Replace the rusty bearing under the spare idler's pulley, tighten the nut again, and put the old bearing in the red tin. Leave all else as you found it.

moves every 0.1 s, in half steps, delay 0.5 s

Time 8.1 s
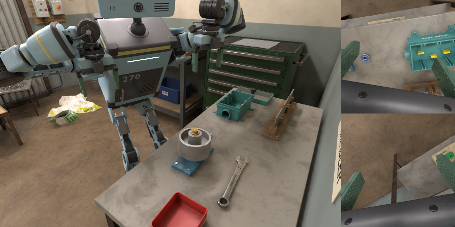C530 R433577427500600500586500550110e363549411 L536562448500600499586500551110e575526512

B542480520
B550477524
B554475526
B556474527
B557474528
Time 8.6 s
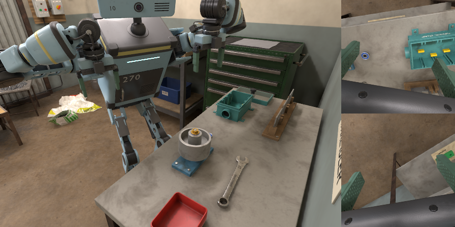C530 R435576424500600500586500551110e365550406 L537562446500600499585500552110e575526510

B554475527
B550477524
B542480520
B533485516
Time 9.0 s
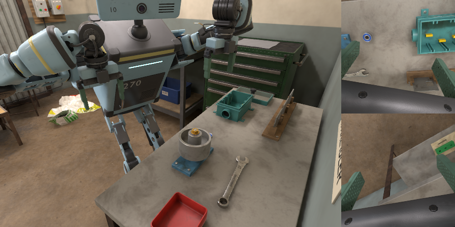C530 R447577396500600500581500558110e380549369 L547562427500600499581500559110e580526492

B522490511
B510495505
hold
hold
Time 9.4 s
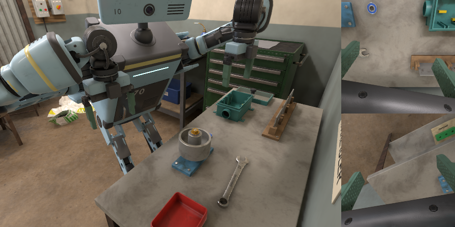C530 R460577371500600501577500564110e395550341 L558562409500600500576500565110e586526478

hold
hold
hold
hold
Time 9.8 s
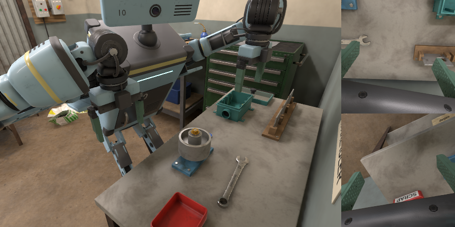C530 R466577363500600501575500566110e400550333 L562563403500600500574500567110e587526475

hold
R518500501500490500480
R542500502500478500500e543486493
R571500503500466500500e568478491
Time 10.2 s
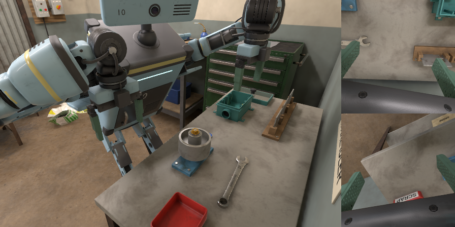C530 R465577363500600500575500566110e400550334 L562562404500600499574500567110e587526475

R590498503499456498500e582470494
R600498505499450498500e591468499
R600498505497448499500
R600498505497448499500e595482508
